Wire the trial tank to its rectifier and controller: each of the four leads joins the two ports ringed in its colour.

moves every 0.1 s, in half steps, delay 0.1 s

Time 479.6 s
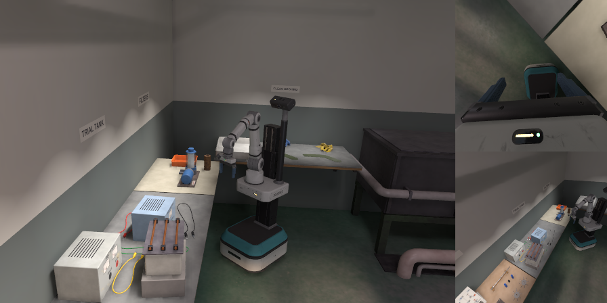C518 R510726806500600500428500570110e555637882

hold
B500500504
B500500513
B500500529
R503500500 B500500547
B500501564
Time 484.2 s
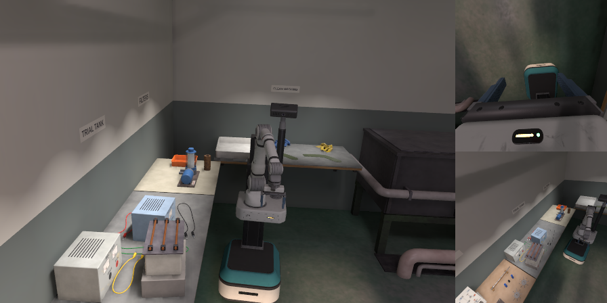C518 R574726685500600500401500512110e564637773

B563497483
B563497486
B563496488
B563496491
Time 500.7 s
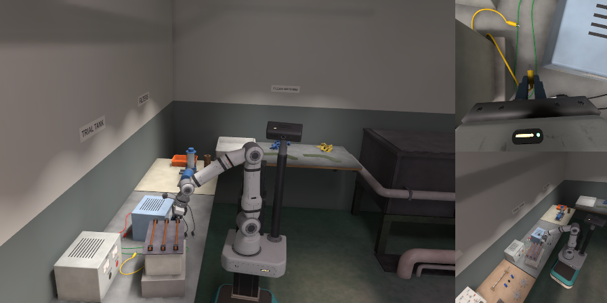C518 R439738640466594495487500599011e536635662

R502550501500536500500
R498530499500524500500
R498512499500512500500
hold
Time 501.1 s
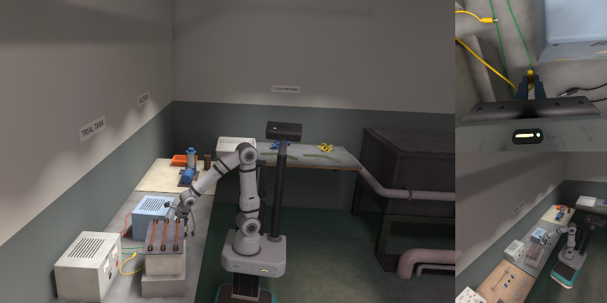C518 R440747641465594503510500600011e531635660

R500500500500502500500
hold
hold
hold
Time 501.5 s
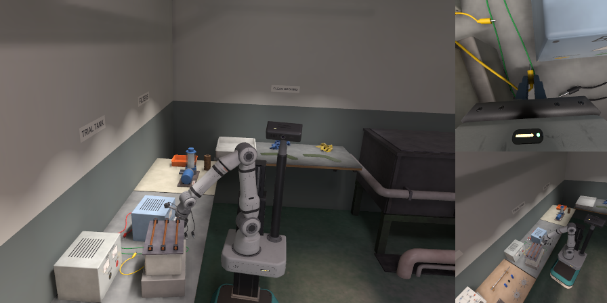C518 R440748641465594503511500599011e531635660

hold
R503504520
R507508542500500503500
R511512560
R513512564502502504500
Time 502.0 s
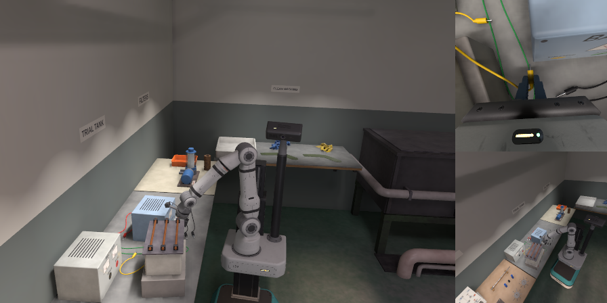C518 R441749647464593503511501599011e532635661

R510512561502502504500
R506510554502502504500
R497506535
R490504517502500501500
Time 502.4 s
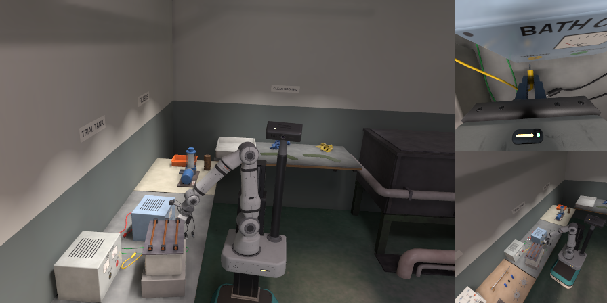C518 R442751657462592504512500599011e534635662

R485500507
R486500502
hold
R496500499
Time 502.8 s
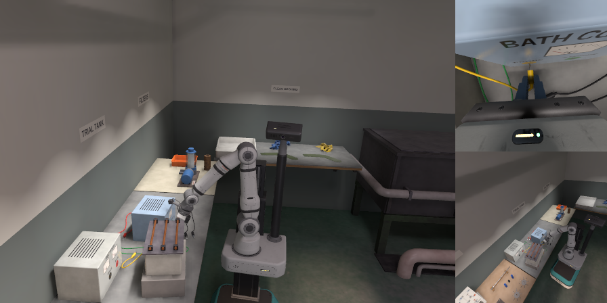C518 R439751659462592505512500599011e531635662

hold
hold
hold
R494500501
R486500502
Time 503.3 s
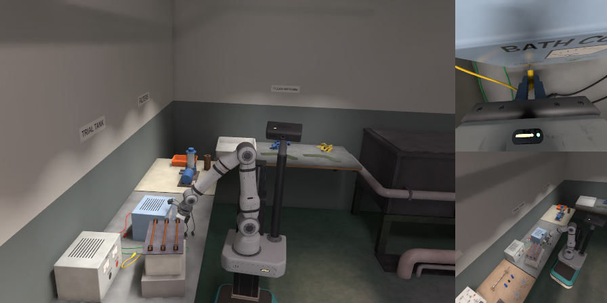C518 R439751659462592505512500599011e531635662

R480498503
R480498503
R480498503
R476498505
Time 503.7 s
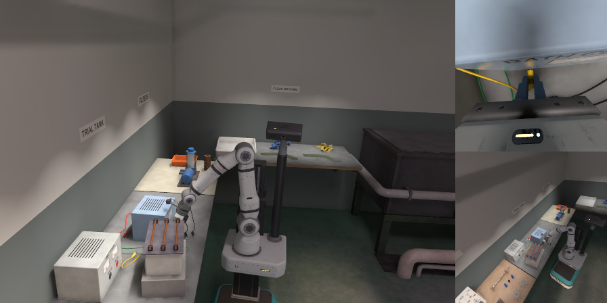C518 R437751659463593505511500599011e528635662

R478498504
hold
hold
hold
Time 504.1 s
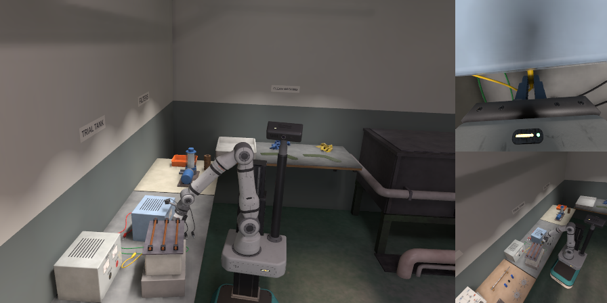C518 R436751659463593505511500599011e527635662

hold
hold
hold
R480498503
R478498504
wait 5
R483498503
R490498503
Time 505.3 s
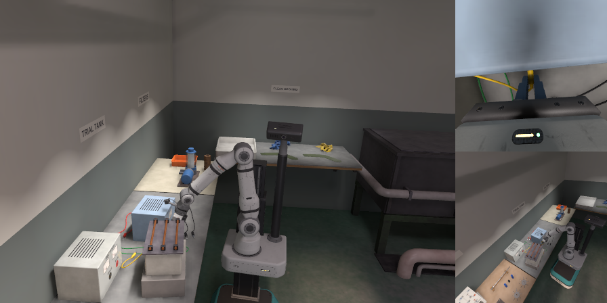C518 R436751659464593504511500599011e527635661

R496498502
R502498501
hold
hold
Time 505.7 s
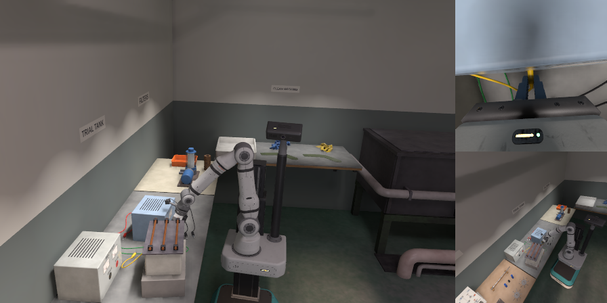C518 R436752659462592505511500599011e528635662

R502498501500500500510
hold
hold
hold
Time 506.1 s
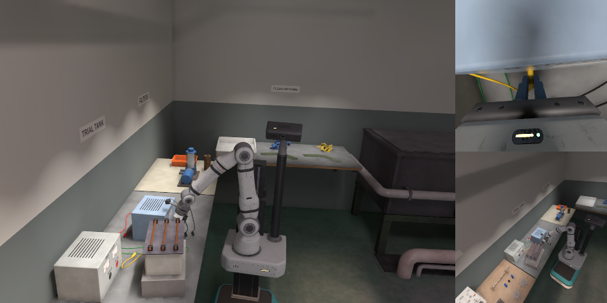C518 R436751659462592504511500599019e528635662

hold
hold
R511480498
R521456495
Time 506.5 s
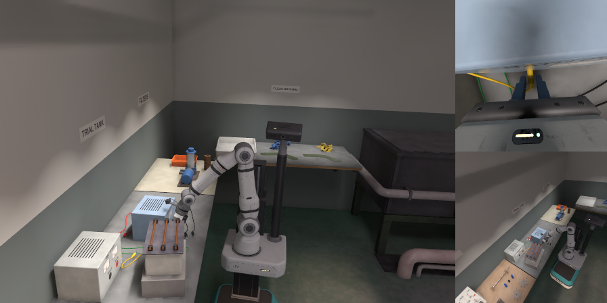C518 R437750659462592505511500599021e530635662

R524426480498512499500
R517410463499526494504
R502398442499542492500
R489398430497554490506
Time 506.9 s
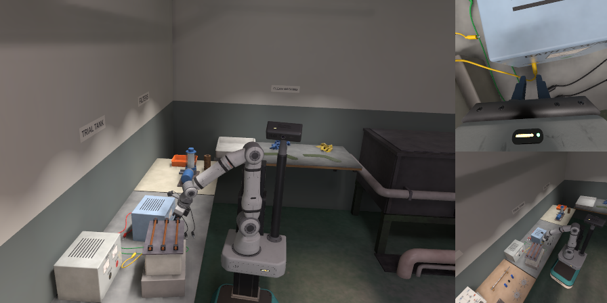C518 R440733652465593510527500596025e541635663

R466408424494562491500
R446426424494564491500
R421462432494564491500
R402498444493560493500
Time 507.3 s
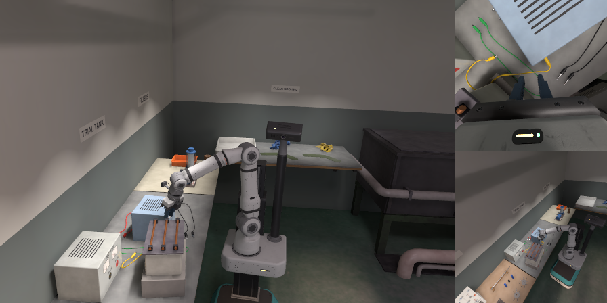C518 R431718638478596519565500576027e528635658

R389536459492556494500
R387556472492552494503
R389570476492550494500
R393576477491548496500
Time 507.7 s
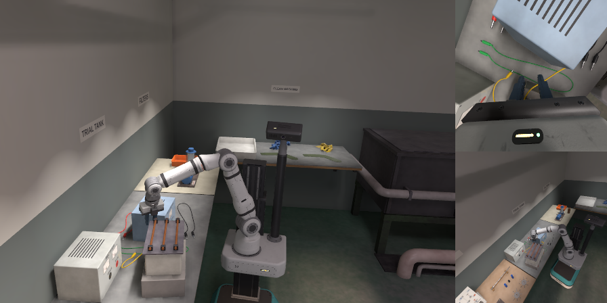C518 R409727631490597520589499546030e499644648

R410580467491550499500
R429582461490550500500
R463574453492546501500
R494562454493538500500
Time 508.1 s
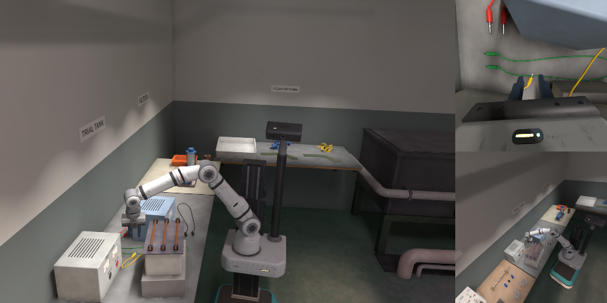C518 R394745622499599516599500510030e480657642

R513542462494526501500
R513528475497516500500
R508512489497508500500
hold
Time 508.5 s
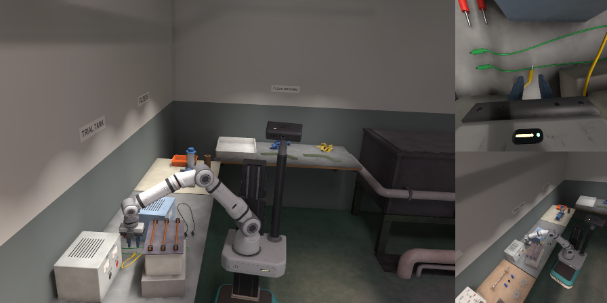C518 R396750617500599514600500499030e478659640

hold
R500500500
hold
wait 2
R496512495500500500495
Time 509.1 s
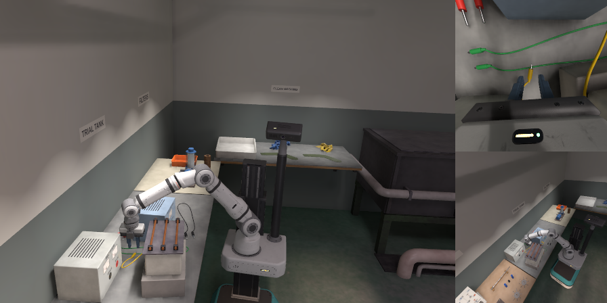C518 R396750617500599514600500500030e478659640

R494528491500498500500
R493542485
R493546485
R495544489
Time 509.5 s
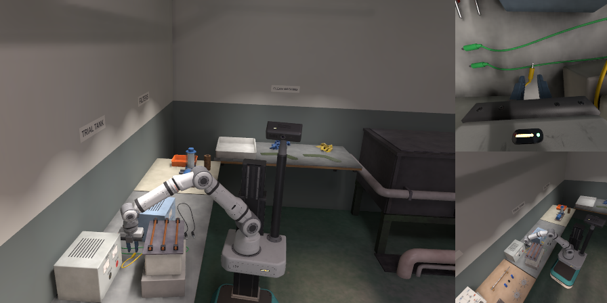C518 R395757615500599514600500501025e475662638

R496536495
R500524500
R500516500
R500508500
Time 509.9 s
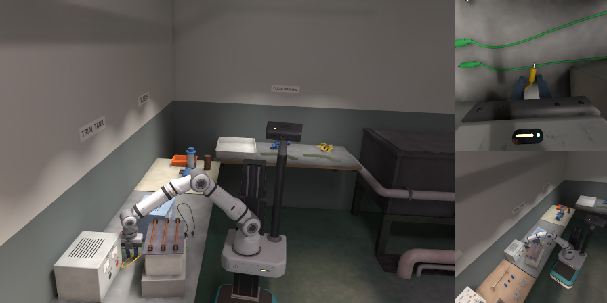C518 R395762614500599514600500501025e473664637

hold
R500504500500500500475
hold
hold
hold
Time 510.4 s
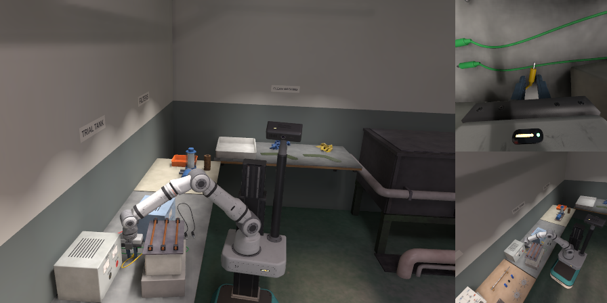C518 R395762614500599513600500501012e473664637

hold
hold
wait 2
R500482503
R501458508
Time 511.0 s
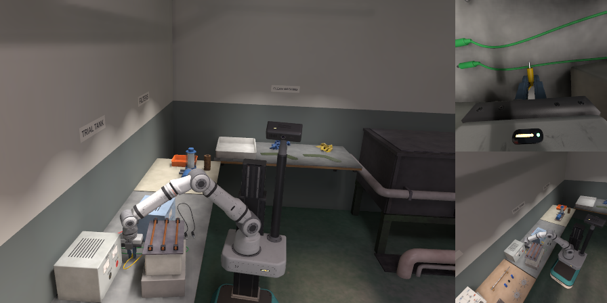C518 R395762614500599514600500501011e474664637

R501422516
R501402523500496500500
R499398536500482500500
R505406551501466498500
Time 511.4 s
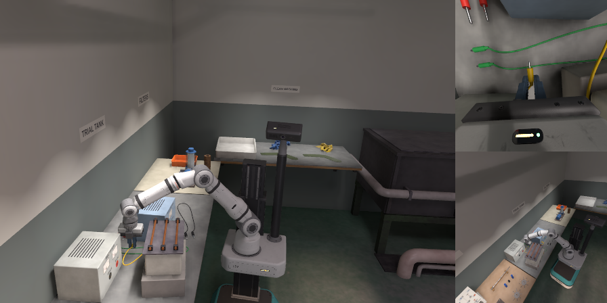C518 R395742620499599513600500509011e479658641

R534418555501450498500
R569426548500442500500
R597434536500440500500
R610440528500440500500
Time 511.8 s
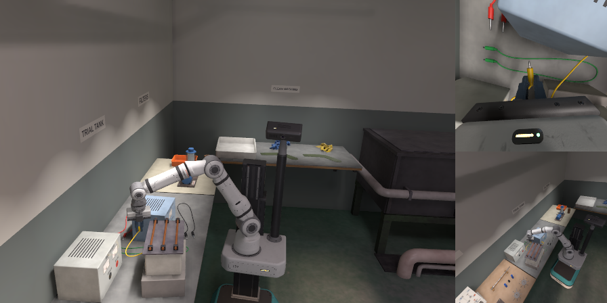C518 R406729629494599512591501542011e496646649

R618450521501440498500
R623456518501440498500
R627472513501438498500
R628486511501438498500
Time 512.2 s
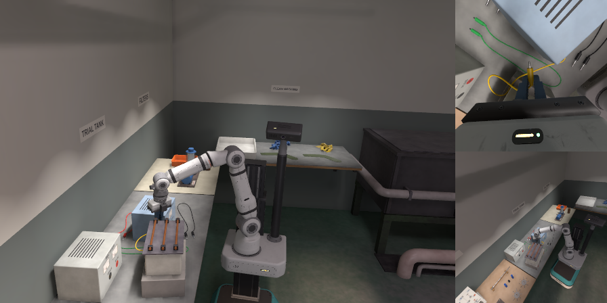C518 R431720633489599509565500576011e522636656

R631498511500438497500
R630508508500436497500
R626526503500438497500
R618544497501440498500
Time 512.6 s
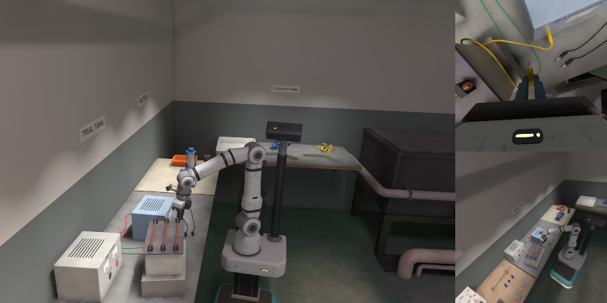C518 R460723634486599503522500598011e547635665

R594566489500448497500
R569578483498456499500
R531580481498470499500
R504572481500480500500
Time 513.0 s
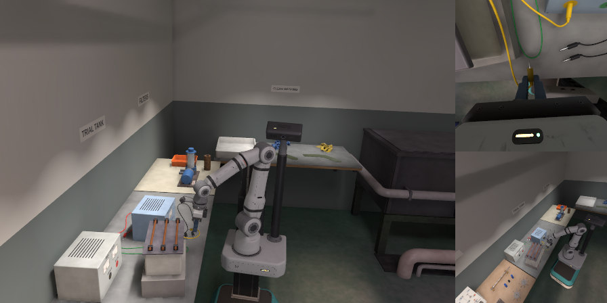C518 R472738631486599499494500600011e554636670

R490554483500490500500
R491534489500494500500
R496516495
hold
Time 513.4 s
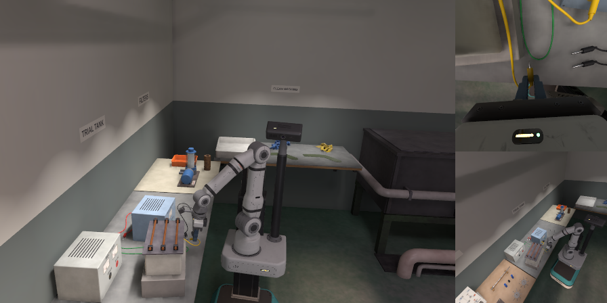C518 R470744629487599499490500599011e547635666

hold
hold
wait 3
R502508484
R505516466
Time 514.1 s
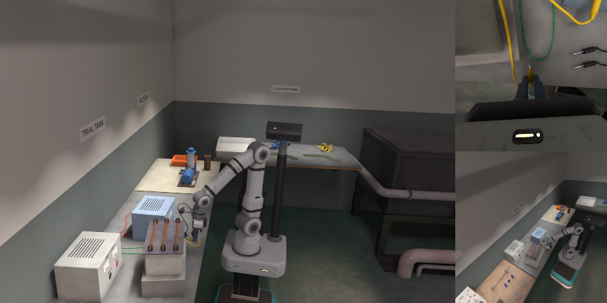C518 R470745629486599499490500600011e546635666

R509524450500500503500
R512524447
R509524450
R503520458499500502500
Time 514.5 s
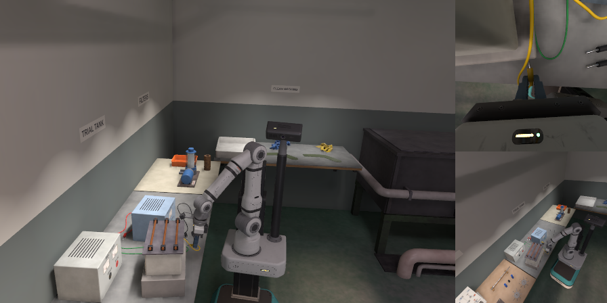C518 R472750618485599499490499600011e540635663

R494512474
R488504489
R485500497
R488500499
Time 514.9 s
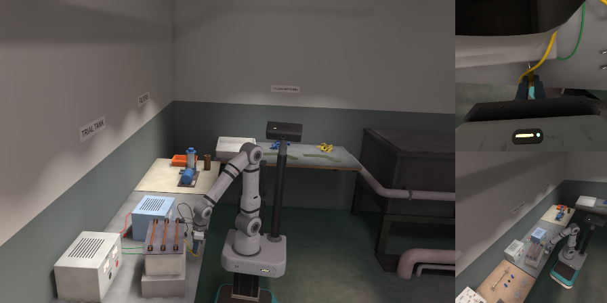C518 R471752615485599499490500600011e537635660

R493498500
hold
R497498500
hold
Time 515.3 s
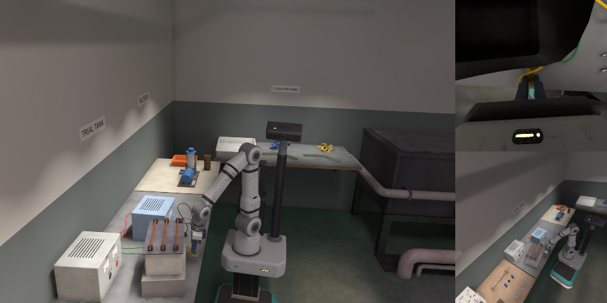C518 R470752615485599499490500600011e536635660

hold
R491498499
R484498498
R478498499
R477498498
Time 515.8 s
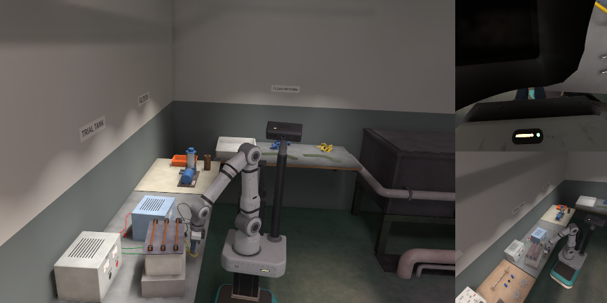C518 R468752615486599499490500600011e535635659

R474498498
R474498498
hold
R480498497
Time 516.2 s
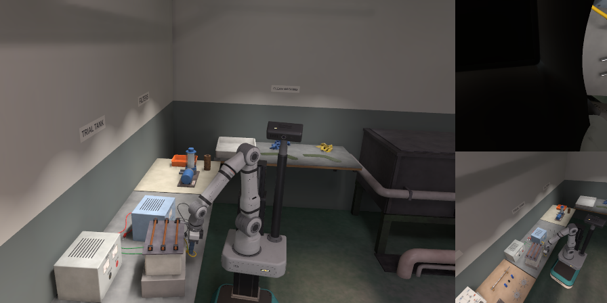C518 R467752615487599499490500600012e533635657

hold
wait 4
R488498499
R493498500
R497498500
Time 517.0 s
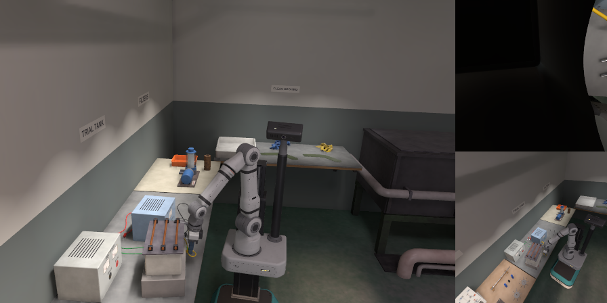C518 R466752614486599499490500600011e533635658

R502498501
hold
R502498501499500502500
hold
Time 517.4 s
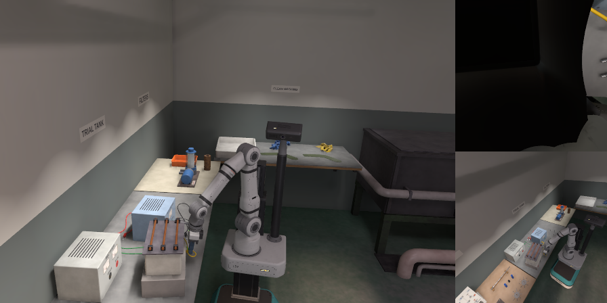C518 R466752614485599499490500600011e534635658

hold
R504498501497500500500
R506500502493500500500
R507500500487500498500
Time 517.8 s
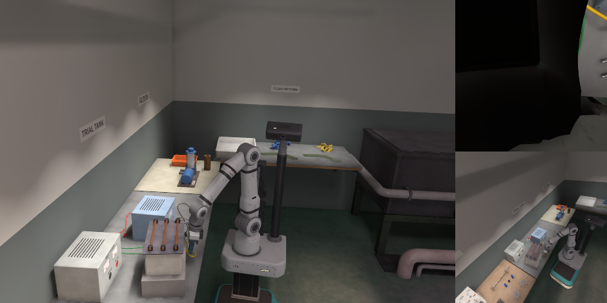C518 R466752614484599497490501599011e535635659

R507500500482500497500
R506500502481500496500
R504500501481500496500
R504500501481500496500
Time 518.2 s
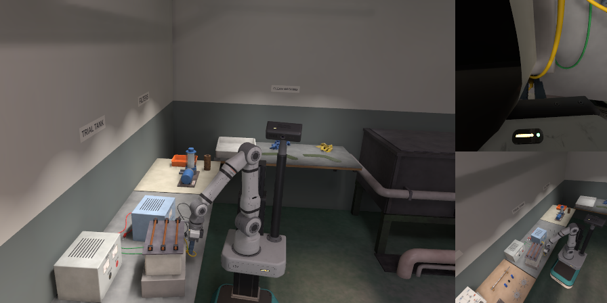C518 R467752614486598483490516598011e537635661

R504500501481500499500
R506500499481500499500
R506500499482500497500
R504500501485500497500
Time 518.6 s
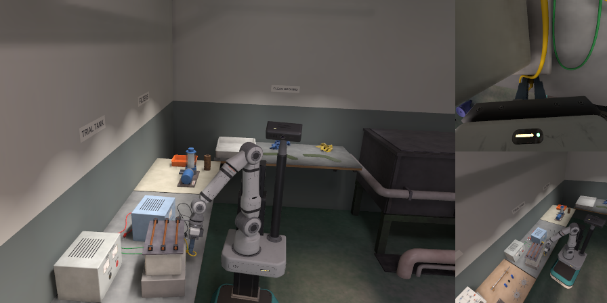C518 R467752614486595471490527596011e538635662

R504498501488500496500
hold
hold
R504500501500500500500
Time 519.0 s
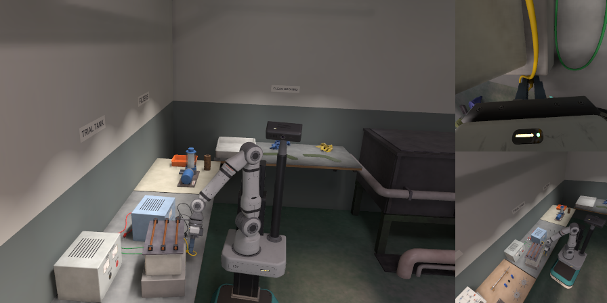C518 R467752614488593465491534594011e538635662

hold
hold
R497500500
R490500500
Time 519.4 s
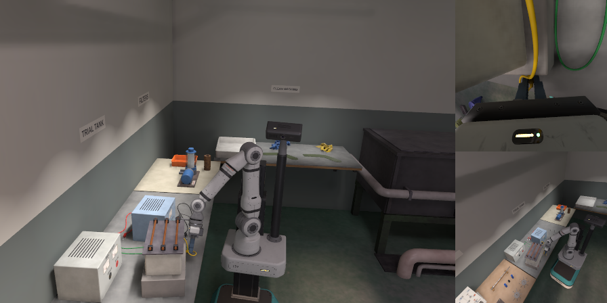C518 R467752614488593465490534594011e537635661

R484500498
R478500499
R478500499
hold
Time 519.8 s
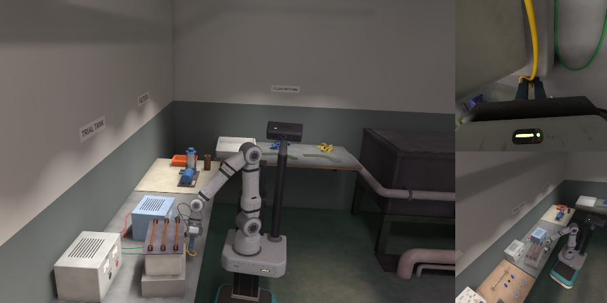C518 R466752614490593465490534593011e535635661

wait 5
R486500499
R493500500
R497500500
R500500500
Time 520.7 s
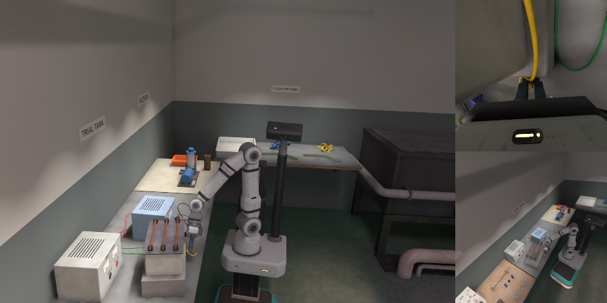C518 R466752614489593465490534594011e536635661

R502500501
hold
hold
R502498501500500500510
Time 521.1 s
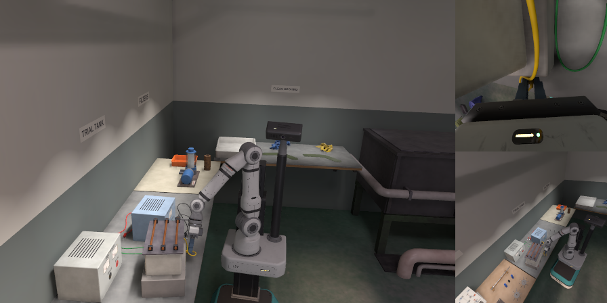C518 R466752614488593465490534594011e537635661

hold
hold
hold
R500500500
hold
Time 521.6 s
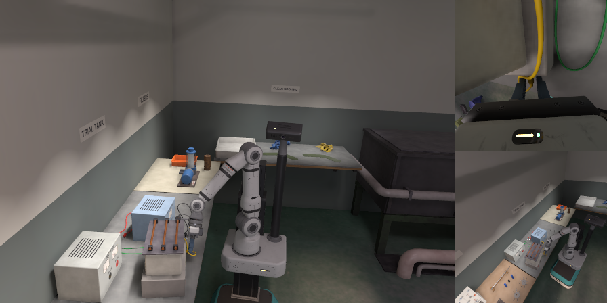C518 R466752614488593465490534594021e537635661

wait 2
R510482500
R518460503
R526434519502502501500
R522420538506502502503
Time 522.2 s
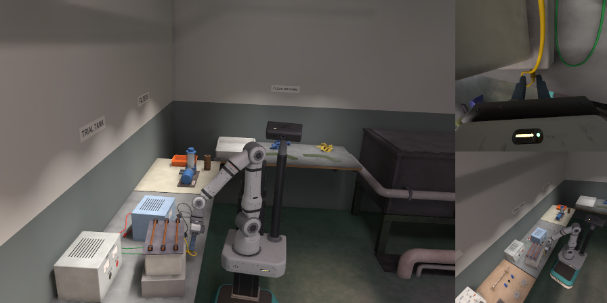C518 R469745615488593465491534594021e546635665

R500418557508504503500
R473424564510506503500
R433436558510506503500
R405444545510504503503
